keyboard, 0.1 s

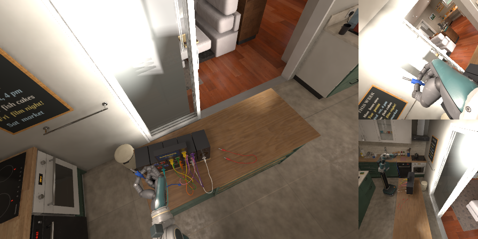R -223 560 140, -85 -2 53, 53 1 85, 2, tips 18 33 107, 18 56 109, 6 45 63, -10 43 56, -22 42 51. Base. Camera 2213, -12 84 53, 99 14 0

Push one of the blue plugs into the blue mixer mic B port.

> x2 B -3 22 -0.4
